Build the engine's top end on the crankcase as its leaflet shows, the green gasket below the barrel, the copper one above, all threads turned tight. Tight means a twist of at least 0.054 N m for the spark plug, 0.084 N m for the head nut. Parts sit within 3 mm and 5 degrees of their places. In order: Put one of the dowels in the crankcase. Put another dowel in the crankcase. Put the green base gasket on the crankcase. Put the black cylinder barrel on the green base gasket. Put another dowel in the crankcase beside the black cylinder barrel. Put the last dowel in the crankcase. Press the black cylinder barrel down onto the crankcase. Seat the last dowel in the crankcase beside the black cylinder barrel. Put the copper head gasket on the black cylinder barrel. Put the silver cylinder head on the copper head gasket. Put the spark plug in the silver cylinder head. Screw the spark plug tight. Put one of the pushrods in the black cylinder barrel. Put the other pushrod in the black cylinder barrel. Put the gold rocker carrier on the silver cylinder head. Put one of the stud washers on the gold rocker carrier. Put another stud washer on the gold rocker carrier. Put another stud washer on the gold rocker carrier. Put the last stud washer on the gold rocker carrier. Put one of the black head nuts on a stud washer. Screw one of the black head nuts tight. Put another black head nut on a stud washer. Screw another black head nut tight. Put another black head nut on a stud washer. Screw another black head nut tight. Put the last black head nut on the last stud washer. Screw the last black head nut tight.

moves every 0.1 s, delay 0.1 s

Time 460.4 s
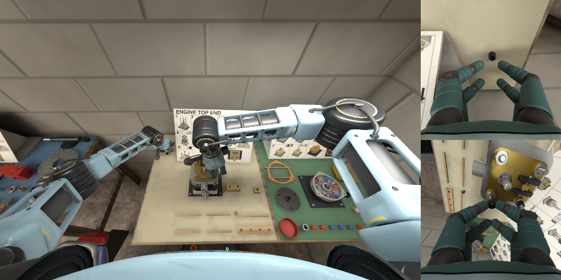C551 R504621312517599505473500596009t518490631i519515632m481507630r481493630e570553304 L433669370502594534400500505022t519519631i519481631m481481631r481519631e408588285 E500552

hold
L501498499
R502499499
hold
L501499499
hold
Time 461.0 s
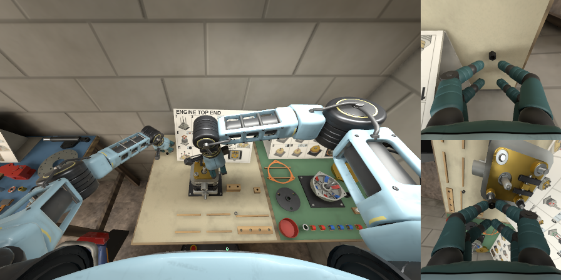C551 R504621312517599505473500596009t518490631i519514632m481507630r481493630e570553304 L433669370502594534400500505022t519519631i519481631m481481631r481519631e408588285 E500552

hold
R501500497
L501499498
R501501497
R501502498
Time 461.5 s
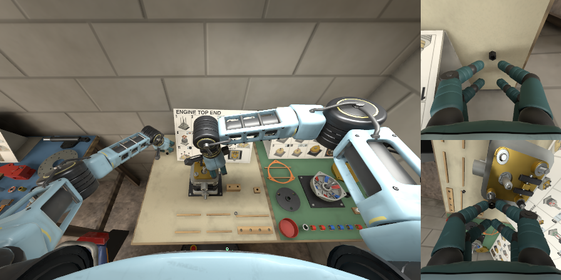C551 R504621312517599505473500596009t518490631i519514632m481507630r481493630e570553304 L433669370502594534400500505022t519519631i519481631m481481631r481519631e408588285 E500552

R501504498
R501505499
R501506499
R501506500
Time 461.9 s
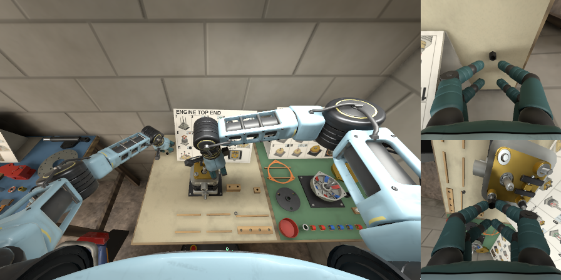C551 R504622312517599505473500596009t518490631i519514632m481507630r481493630e570554304 L433669370502594534400500505022t519519631i519481631m481481631r481519631e408588285 E500552

R501506500
R501505500
hold
R502502500t500505498m500498499
